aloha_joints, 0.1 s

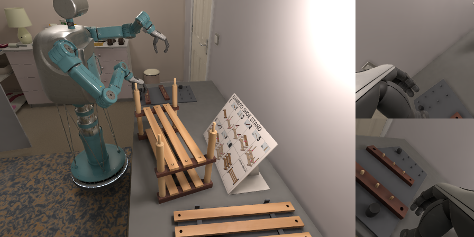R joints 42 14 -69 114 5 -99 68, 407 -2 102, 0 0 -100, 100 6 0, 42, tips 15 18 124, 21 75 125, 4 75 126. L joints 95 11 -66 83 49 -102 66, 574 41 381, 0 0 -100, -99 -13 0, 41, tips 15 -19 124, 21 -75 125, 4 -75 125. Torso joints 337. Base. Camera 501 -1358 767, 11 83 -55, 99 -13 0
[1.665, 0.194, -1.148, 1.445, 0.860, -1.787, 1.161, 0.43, 0.015, -0.019, 0.124, 0.021, -0.075, 0.125, 0.004, -0.075, 0.125, 0.725, 0.238, -1.196, 1.989, 0.079, -1.723, 1.178, 0.43, 0.015, 0.018, 0.124, 0.021, 0.075, 0.125, 0.004, 0.075, 0.126, 0.337, 0.000, 0.000, 0.000]

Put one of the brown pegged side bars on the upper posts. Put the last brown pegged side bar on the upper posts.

[1.666, 0.191, -1.149, 1.443, 0.859, -1.788, 1.161, 0.43, 0.015, -0.019, 0.124, 0.021, -0.075, 0.125, 0.004, -0.075, 0.125, 0.724, 0.241, -1.195, 1.992, 0.080, -1.722, 1.178, 0.43, 0.015, 0.019, 0.124, 0.021, 0.075, 0.125, 0.004, 0.075, 0.126, 0.337, 0.010, 0.041, -0.001]
